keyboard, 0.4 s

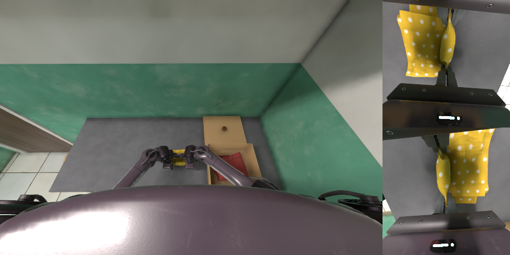R -15 837 241, -6 100 4, 0 -4 100, 6. L -126 837 239, 8 100 4, -1 4 -100, 3. Base. Head 0 58. Camera 856, 0 85 53, 100 0 0

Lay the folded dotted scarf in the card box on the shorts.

R> d1 r19 w2 i1 L> a1 r19 w3 i1 x2
